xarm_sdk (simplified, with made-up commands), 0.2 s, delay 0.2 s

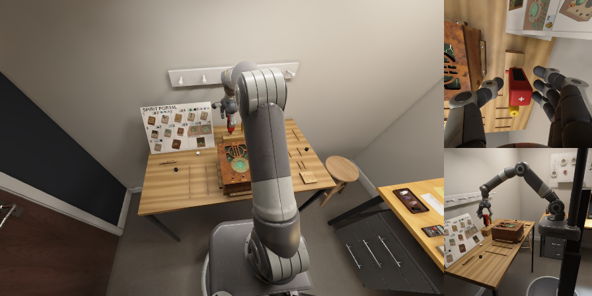R 738 38 206, 16 -2 -99, 98 15 16, 62, tips 0 -42 175, 30 38 178, 0 43 178, -30 43 178. Base. Head -5 50. Camera 16 150 823, 63 -6 -77, -9 -100 0
arm.set_servo_cartesian([738.1, 38.0, 206.5, 171.1, 2.3, 98.7])
arm.set_gripper_position(345)
arm.move_thumb(0.0, -41.9, 175.4)
arm.move_index(30.3, 38.4, 177.7)
arm.move_middle(0.0, 43.2, 178.4)
arm.move_ring(-30.3, 43.0, 178.1)
base.move(0.0, 0.0, 0.0)
head.move(-5.3, 50.5)

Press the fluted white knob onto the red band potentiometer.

arm.set_servo_cartesian([738.2, 38.1, 216.2, 171.1, 2.3, 98.7])
arm.move_thumb(0.0, -43.3, 175.4)
arm.move_index(30.3, 41.4, 177.7)
arm.move_middle(0.0, 41.9, 178.2)
arm.move_ring(-30.3, 42.2, 177.9)
base.move(-0.1, 0.0, 0.0)
head.move(-5.4, 50.5)
